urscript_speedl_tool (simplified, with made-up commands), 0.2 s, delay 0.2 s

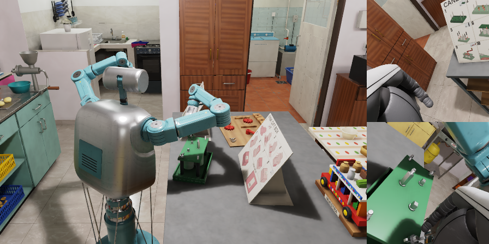R 37 695 1425, -1 100 -1, -43 -1 -90, 12, tips 15 27 124, 15 63 125, 6 43 74. L -305 571 1874, 0 100 0, -64 0 -77, 15, tips 15 -25 124, 15 -68 125, 6 -44 74. Base. Camera 854, 0 41 91, 100 1 0

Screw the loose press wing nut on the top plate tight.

right: speedl(in_tool([0.000, -0.001, 0.026, 0.00, 0.00, 0.15]), a=5)
right: rq_move(231)
right: set_thumb([0.000, 0.000, 0.000])
right: set_index([0.000, 0.000, 0.000])
right: set_middle([0.000, 0.002, 0.005])
left: speedl(in_tool([0.000, 0.000, 0.000, 0.00, 0.00, 0.00]), a=5)
left: rq_move(214)
left: set_thumb([0.000, 0.000, 0.000])
left: set_index([0.000, 0.000, 0.000])
left: set_middle([0.000, 0.000, 0.000])
set_base([0.000, 0.000, 0.00])
